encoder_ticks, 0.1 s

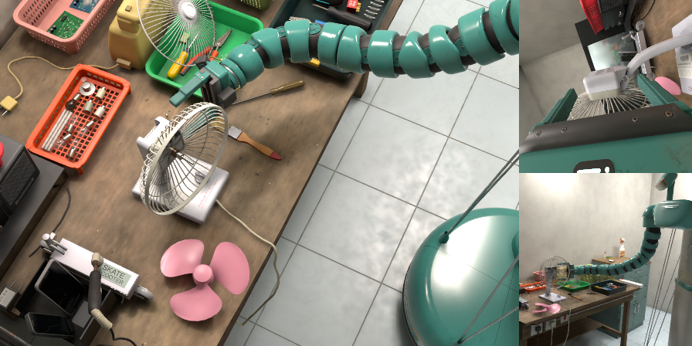R joints 79 10 -24 9 53 -23 -5, 772 -368 211, 89 46 -1, -4 7 -100, 110. Torso joints 738. Camera 850 459 1567, -12 -43 -89, -95 31 -2
2943,2167,1776,2151,2653,1785,1991,110,738

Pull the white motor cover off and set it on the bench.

2925,2189,1778,2124,2717,1809,1945,110,738
